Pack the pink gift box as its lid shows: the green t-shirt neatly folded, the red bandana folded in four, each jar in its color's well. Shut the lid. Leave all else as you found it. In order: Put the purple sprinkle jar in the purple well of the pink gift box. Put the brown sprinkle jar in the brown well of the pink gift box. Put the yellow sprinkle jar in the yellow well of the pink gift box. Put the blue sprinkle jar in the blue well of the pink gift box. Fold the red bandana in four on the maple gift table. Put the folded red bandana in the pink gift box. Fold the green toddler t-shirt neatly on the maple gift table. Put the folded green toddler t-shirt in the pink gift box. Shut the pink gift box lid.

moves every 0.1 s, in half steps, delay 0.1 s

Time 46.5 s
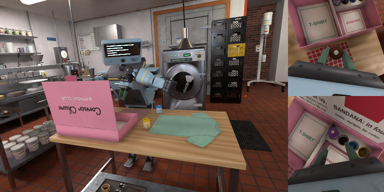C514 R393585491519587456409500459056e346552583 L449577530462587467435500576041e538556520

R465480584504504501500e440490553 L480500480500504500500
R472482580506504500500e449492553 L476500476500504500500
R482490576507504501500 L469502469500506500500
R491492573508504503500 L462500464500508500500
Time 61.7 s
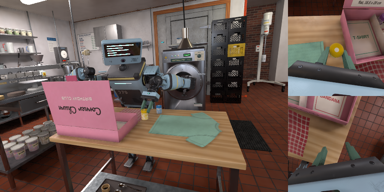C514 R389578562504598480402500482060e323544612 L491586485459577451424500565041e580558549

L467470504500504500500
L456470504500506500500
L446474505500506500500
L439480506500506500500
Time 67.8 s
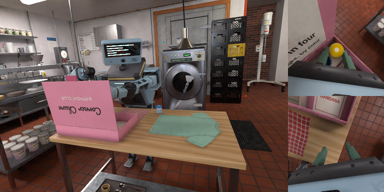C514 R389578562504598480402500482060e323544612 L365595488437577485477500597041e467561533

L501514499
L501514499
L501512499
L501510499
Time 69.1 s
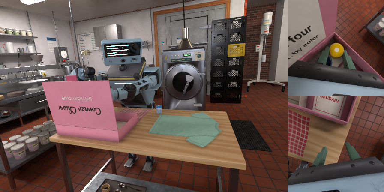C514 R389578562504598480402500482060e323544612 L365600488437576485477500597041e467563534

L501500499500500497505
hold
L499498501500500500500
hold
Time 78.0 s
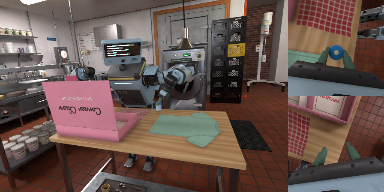C514 R389578562504598480402500482060e323544612 L518594545454587517536500593041e597537591

L493462496501498501500
L492466494
L483470491500498500500
L472472486500496500500
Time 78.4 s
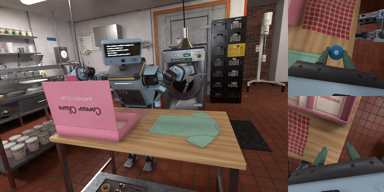C514 R389578562504598480402500482060e323544612 L516586544453587517535500594041e597538588

L459474478500492500500
L447474474500490500500
L435476468500490500500
L430480465500490500500
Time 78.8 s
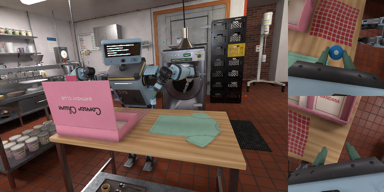C514 R389578562504598480402500482060e323544612 L505580538453587514528500596041e594544573

L427486465499488501500
L427490465499488501500
L425494467501488501500e443540410
L424498465501488501500
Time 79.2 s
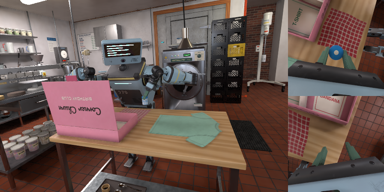C514 R389578562504598480402500482060e323543612 L486578530451587510519499598041e583555552

L421500465499488501500
L417502464499488501500
L411500461500488500500
L407498459500488500500
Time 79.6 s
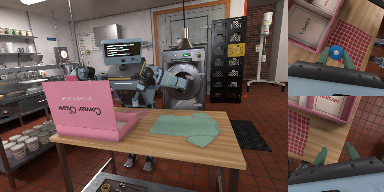C514 R389578562504598480402500482060e323543613 L470578523450587506512499599041e567562536

L406498461500486500500
L406500461499486501500e409502450
L404500459499486501500e410496457
L406498461499486501500
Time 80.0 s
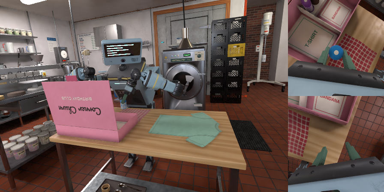C514 R389578562504598480402500482060e323544612 L450578514450587501502500600041e547563524

L408498461500488500500
L411500461500488500500
L416500462499488501500
L418500465499490501500
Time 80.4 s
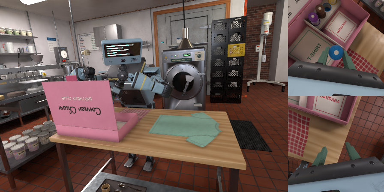C514 R389578562504598480402500482060e323543612 L430578506451587497493499600041e527562519

L427500468499490501500
L431500470499492501500
L438500471499492501500
L439502472500492500500
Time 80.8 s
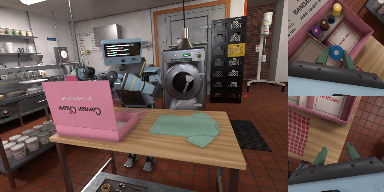C514 R389578562504598480402500482060e323543612 L415578500451587493486500599041e512560518

L442502473500494500500
L442504473499494501500
L444506474499494501500e446486508
L444508474499494501500e442484509
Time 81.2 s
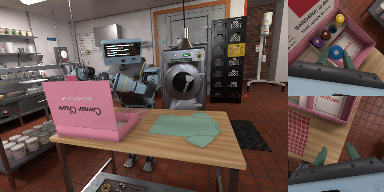C514 R389578562504598480402500482060e323544612 L402579494451587491482500598041e499557519

L445508475500494500500e443486514
L447510477500494500500
L449508477
L454508478499496501500
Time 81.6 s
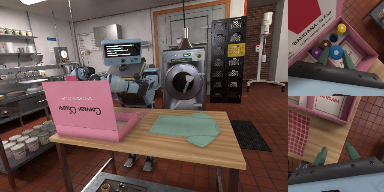C514 R389578562504598480402500482060e323544612 L390581489452587489478500598041e486555523

L458510480499494501500
L461510480
L465508484500496500500
L468506487
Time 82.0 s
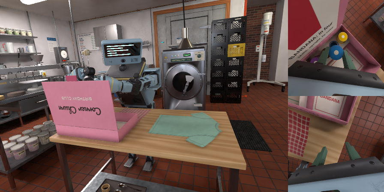C514 R389578562504598480402500482060e323544612 L381584485452587488475500597041e474552528

L475506488
L480504491500498500500
L489500494
hold
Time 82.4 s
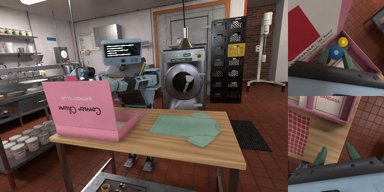C514 R389578562504598480402500482060e323544612 L377584483452587487474500596041e466549534

hold
L501506499
L500510500
L500514500
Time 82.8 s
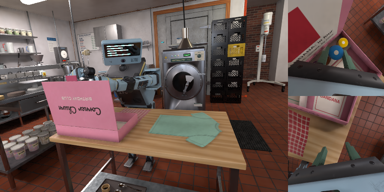C514 R389578562504598480402500482060e323544612 L377585483452587487474500596041e466550533

L500514500
L500516500
L499516499
L499518499
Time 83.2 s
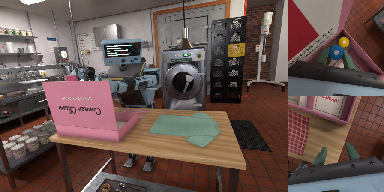C514 R389578562504598480402500482060e323544612 L377589483452587487474500596041e466552533

L500518500
L500516500
L500514497
L499512499
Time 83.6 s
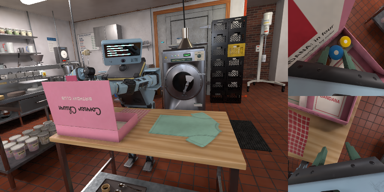C514 R389578562504598480402500482060e323544612 L377593483452587487474500596041e466554533

L500508500
L500504500
hold
hold
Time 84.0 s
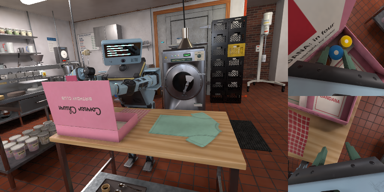C514 R389578562504598480402500482060e323544612 L377594483452587487474500596041e466555533

hold
L499502501
L499506501
L499508501
L500508500
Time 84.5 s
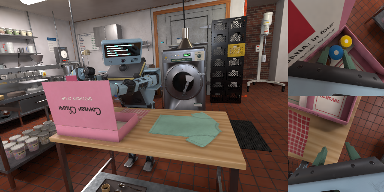C514 R389578562504598480402500482060e323544612 L376595483452587487474500596041e466555533

L500508500
L500510500
L500512500
L500512500
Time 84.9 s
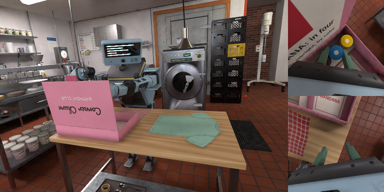C514 R389578562504598480402500482060e323544612 L376597483452587487474500596041e466557533

L501512499
L501510501
L501508501
L500506500
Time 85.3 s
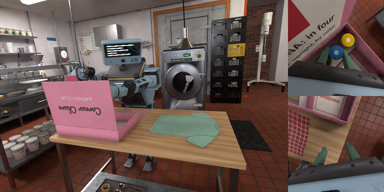C514 R389578562504598480402500482060e323544612 L376599483452587487474500596041e467558533

L500504500
hold
hold
L500500500500498500506
hold
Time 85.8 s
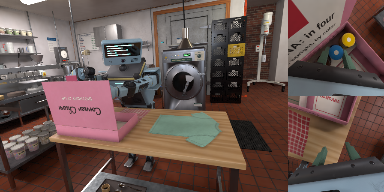C514 R389578562504598480402500482060e323544612 L376600483452587487473500596041e467558533

L500500500500500500510
L500498500500502500505
hold
hold
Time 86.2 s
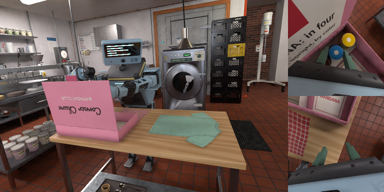C514 R389578562504598480402500482060e323544612 L376600483452587487474500596046e467558533

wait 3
L500494500
L503486500
L504474501
L507468501
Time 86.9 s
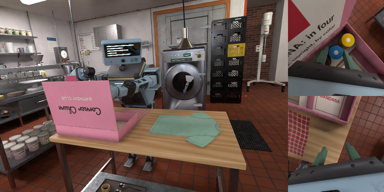C514 R389578562504598480402500482060e323544612 L377598483452587487474500596046e467557533

L508468503
L511472503
R500500497500498500500 L517476503e526490483
R501500496500496500497 L525480506500504497500
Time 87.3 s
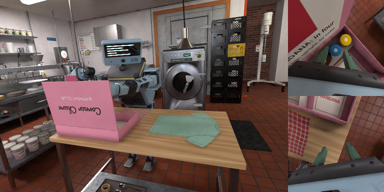C514 R389578562504598480402500481060e323544612 L379591484452587487474500596046e471555530

R503502494500490503500 L541484508499508493500
R503502492501486504500 L554486509499512490500
R503502486503484503500 L565486509499514487500
R504502484503482503496 L573486512499516484497
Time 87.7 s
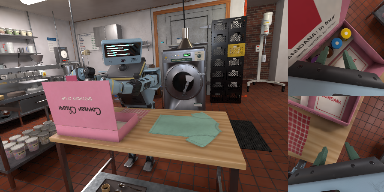C514 R389578560504598481404498474057e324544610 L388588485456589489480503598046e482555524

R504502484501478504500e506494489 L580488514499518482500
R503502483503476506500 L585488512500520480500
R504500482504476504500 L588488512502522482500
R504502482503476503496 L589488514502522482500e557488484
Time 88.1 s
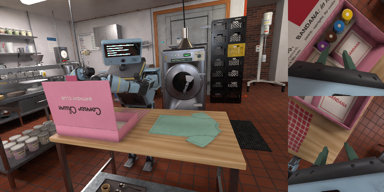C514 R390579556504599483409496458053e326543607 L406585488467594493494505600043e494554520

R503502483501478504500 L586490514502522482500e558486488
R503502483501478504500 L580490514503522483497
R504502484503480503500 L573492512503520483500
R503502486503482503496 L565494509503516486500
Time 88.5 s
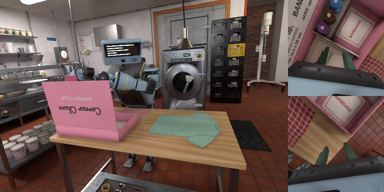C514 R391579553504599486418495443049e328544603 L424583491478598498511504599040e506552518

R502500490503486503500 L551494506503512489500
R501500493501490501500 L540496506503510492500
R501500496 L521498504
hold
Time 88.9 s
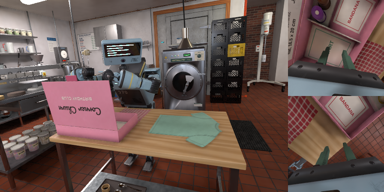C514 R392579551503599488424495435045e329544602 L434582492486599501519502598040e511552517

hold
hold
B497502500
B490507501
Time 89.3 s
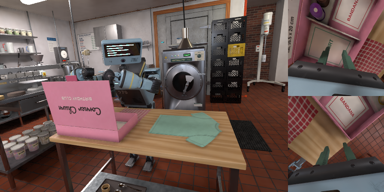C514 R392579551504599488424495436045e330544602 L435582492486599501519501598040e511552518

B479514503
L504496501 B469521505
B460527506
B454530506
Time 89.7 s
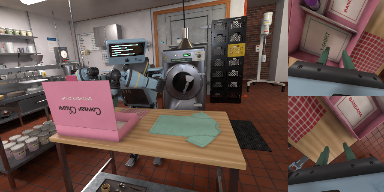C514 R405579558504599488425495435045e342544609 L449582500486599501518501598040e525552527

L501500501 B451532506
B451533506
B453531506
B459527506
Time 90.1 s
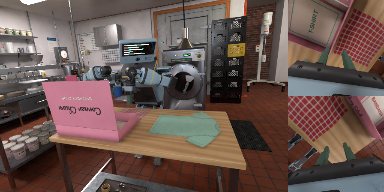C514 R428579572504599488426495433045e364544621 L473581515486599501516501599040e548552542

B467522505
B476516503
B486509501
hold
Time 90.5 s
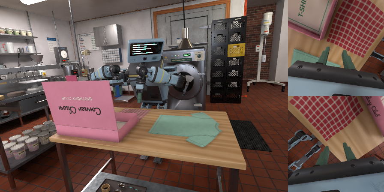C514 R440579579504599488426494432045e375544627 L485581523485599501515502599040e560552551

hold
hold
hold
hold
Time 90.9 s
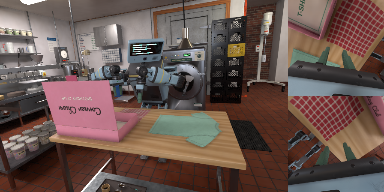C514 R439579579504599488426495432045e375544627 L484582522486599501515501599040e560552551

hold
hold
R497504483501496501500 L499508499499502499500
R493508465501492501497 L499514496500504497497
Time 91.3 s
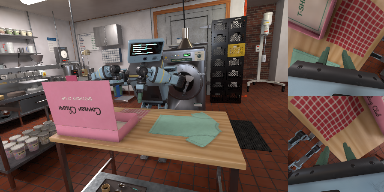C514 R439579578504599488427495432045e375544627 L484582522486599500516502599040e560552551

R491512453501488501500 L497522494500504497500
R489514446503486503497 L496524493499504496500
R489516440503484503500 L497526491499506496500
R488516436501484504500 L497528491499506496500
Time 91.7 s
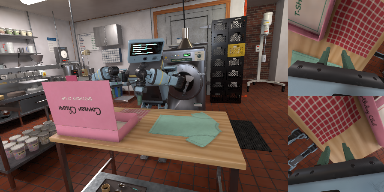C514 R437582566503600491435495424040e379546622 L484587521489599501520502598037e558554551

R487518435501484504500 L496530490500506494500
R487520438503484503496e526498475 L494532491500506494497
R488522445501484501500e524500476 L494532491499506496500
R489520449501484501500 L496532490499506496500
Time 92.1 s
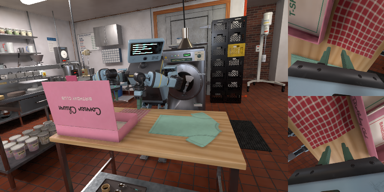C514 R434587553502600494445496417036e385547616 L483594519493600501524501597034e555556551

R491528453503484503500 L496532490500508494500
R492534455503484503500 L494530491499508496500
R493544459503484503500 L496530493499506496500
R492548460503484503497 L496526493499506496500
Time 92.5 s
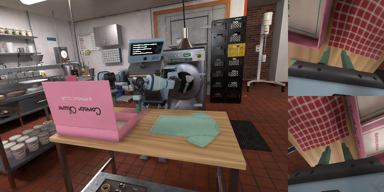C514 R432594543501600497455498411036e391550610 L482601517496600501529500596034e552558551

R492550463504486501500 L496524493499506496500
R493548467503486500500 L497522494499504496497
R496540473501488501500 L499518496500502497500
R497530480501492501500 L499512496500502497500
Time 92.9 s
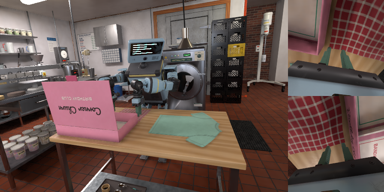C514 R431604536500600500465500406036e397554606 L481605516499600500532500595031e549560552

R497516489500496500500
L499502499
hold
hold
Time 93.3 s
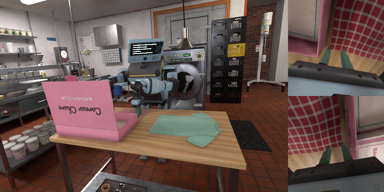C514 R431606535500600500467500406033e399555605 L481606515500600500533500594031e549560552

R500500500
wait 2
R500504500 L500504500
R499508499 L500508500
R499512499 L500512500
R500514497 L500514500
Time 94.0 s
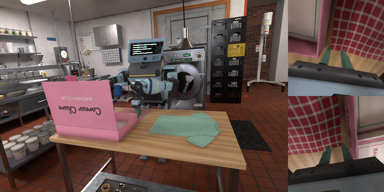C514 R430607535500600500467500406033e399556605 L481607515500600500533500594031e549561552

R500514497 L500516500
R499514499 L500514500
R499512499 L500514500
R499510499 L499512501
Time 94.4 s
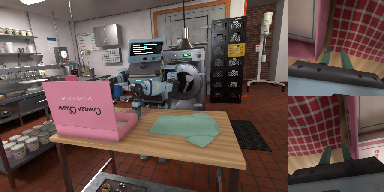C514 R430610534500600500467500406033e399558605 L481610515500600500533500594031e549562552

R500508500 L500510500
R500508500 L500508500
R500508500 L500508500
R500506500 L500506500
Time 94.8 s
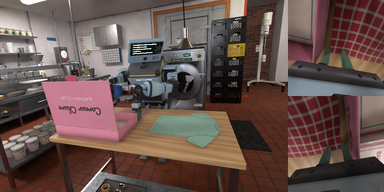C514 R430612534500600500467500406033e399559605 L481612515500600500533500594031e549564552

R500504500 L500504500
R500504500500500500497 L500504500
R500504500500500500496
hold
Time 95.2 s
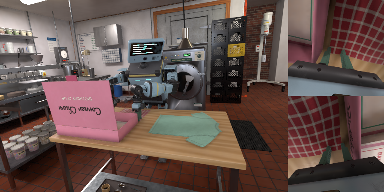C514 R430613534500600500467500406029e399559605 L481613515500600500533500594031e549564553

R500504500501500501503
hold
hold
hold
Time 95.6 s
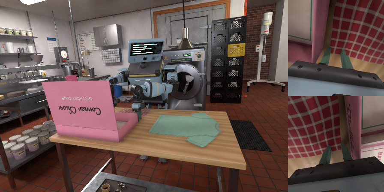C514 R430613534500600500467500406032e400559605 L481613515500600500533500594031e549564553

hold
R501504501500500500493e497492500 L501504501500500500494
R503504503500500500490e496492501 L501504504500500500490
R501504504e494500503 L503504506e507496499
R501504504500500500492 L501504504500500500490
